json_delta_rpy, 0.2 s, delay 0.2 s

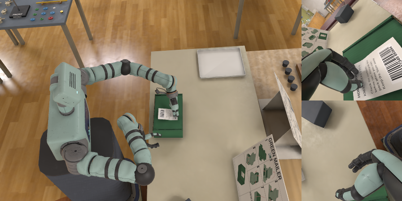R 430 -126 226, 93 -1 -37, -35 -33 -88, 50, tips 13 8 104, 18 70 106, 4 71 105. L 552 99 96, 1 0 -100, -13 99 -1, 12, tips 12 -26 105, 18 -51 106, 3 -51 106. Base. Camera 424 -830 1519, 0 59 -80, 98 -15 -11

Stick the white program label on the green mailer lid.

{"right": {"position": {"x": 0.3, "y": 0.7, "z": 0.0}}, "left": {"position": {"x": 0.1, "y": 0.3, "z": -0.1}, "grip": 0.23, "thumb": {"thumb_x": -0.2, "thumb_y": -1.6, "thumb_z": 0.1}, "middle": {"middle_x": 0.1, "middle_y": 1.0, "middle_z": -0.9}}}
